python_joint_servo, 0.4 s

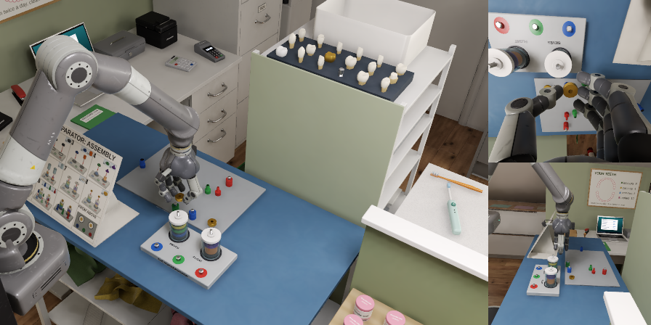R joints 25 28 2 111 -10 48 -118, 530 -182 153, 2 5 -100, 16 99 5, 25, tips 0 -24 174, 30 21 177, 0 25 178, -30 19 177. Torso joints 871. Base. Camera -502 -842 1274, 71 31 -63, 44 -90 4
arm.servo_j([0.433, 0.489, 0.043, 1.936, -0.171, 0.840, -2.059])
arm.gripper.move(0.025)
arm.move_thumb(0.000, -0.024, 0.174)
arm.move_index(0.030, 0.021, 0.177)
arm.move_middle(0.000, 0.025, 0.178)
arm.move_ring(-0.030, 0.019, 0.177)
torso.move(0.871)
base.move(0.000, 0.000, 0.000)

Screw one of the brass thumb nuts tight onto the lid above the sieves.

arm.servo_j([0.514, 0.429, 0.050, 2.023, -0.154, 0.830, -2.155])
arm.gripper.move(0.011)
arm.move_thumb(0.000, -0.020, 0.173)
arm.move_middle(0.000, 0.018, 0.176)
arm.move_ring(-0.030, 0.020, 0.177)
